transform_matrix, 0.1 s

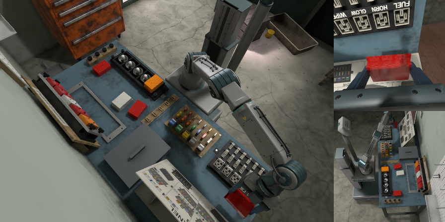R 467 567 114, 41 -3 -91, 5 100 -1, 83. Base. Camera 713 376 873, -36 -30 -88, -71 70 5
matrix: -0.911 0.055 0.409 0.467 0.046 0.998 -0.032 0.567 -0.410 -0.011 -0.912 0.114; gripper: 0.083
base: 0.000 0.000 0.000

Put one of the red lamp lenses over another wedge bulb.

matrix: -0.911 -0.025 0.411 0.456 -0.027 1.000 0.001 0.520 -0.411 -0.010 -0.912 0.121; gripper: 0.070
base: 0.000 0.000 -0.001
